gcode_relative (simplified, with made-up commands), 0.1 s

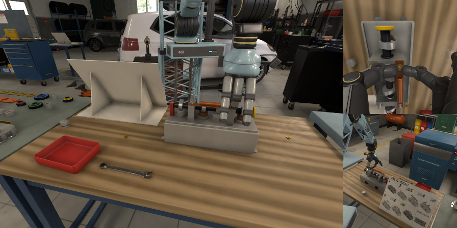R 768 -21 165, 1 0 -100, 89 -45 1, 6, tips 0 -16 157, 30 110 169, 0 13 160, -30 108 170. Base. Camera 1221 -312 394, -87 16 -47, 18 98 0

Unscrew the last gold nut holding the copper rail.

G91 G1 X0.0 Y0.0 Z0.0 A0.2 B-0.4 C9.8 S0.0
M100 (thumb) 0.0 -1.1 1.1
M100 (index) 0.0 -2.4 1.6
M100 (middle) 0.0 1.0 1.0
M100 (ring) 0.0 -1.8 1.0
